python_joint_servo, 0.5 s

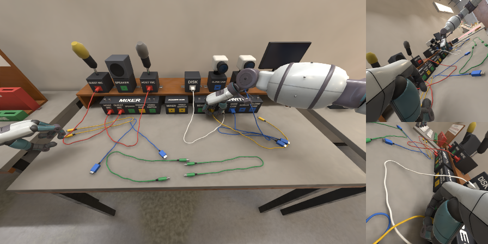R joints 123 52 -99 99 107 -46 -44, 766 -163 26, 14 -3 -99, 19 98 0, 0, tips 26 46 133, 29 66 136, 8 55 84. L joints 124 104 -106 108 158 -45 -90, 549 511 68, 32 -39 -86, -54 68 -50, 9, tips 24 -37 133, 26 -79 136, 8 -54 93. Torso joints 327. Base. Head 0 45. Camera 245 0 480, 71 0 -71, 0 -100 0
right.servo_j([2.153, 0.911, -1.736, 1.724, 1.860, -0.803, -0.770])
right.gripper.move(0.000)
right.move_thumb(0.026, 0.046, 0.133)
right.move_index(0.029, 0.066, 0.136)
right.move_middle(0.008, 0.055, 0.084)
left.servo_j([2.159, 1.815, -1.851, 1.877, 2.758, -0.785, -1.564])
left.gripper.move(0.009)
left.move_thumb(0.024, -0.037, 0.133)
left.move_index(0.026, -0.079, 0.136)
left.move_middle(0.008, -0.054, 0.093)
torso.move(0.327)
base.move(0.000, 0.000, 0.000)
head.move(0.000, 0.785)

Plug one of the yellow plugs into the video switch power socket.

right.servo_j([2.154, 0.914, -1.735, 1.734, 1.847, -0.797, -0.751])
right.move_thumb(0.025, 0.059, 0.126)
right.move_index(0.030, 0.054, 0.128)
right.move_middle(0.008, 0.055, 0.082)
left.servo_j([2.159, 1.813, -1.852, 1.875, 2.759, -0.785, -1.565])
left.move_thumb(0.024, -0.037, 0.134)
left.move_middle(0.008, -0.054, 0.092)
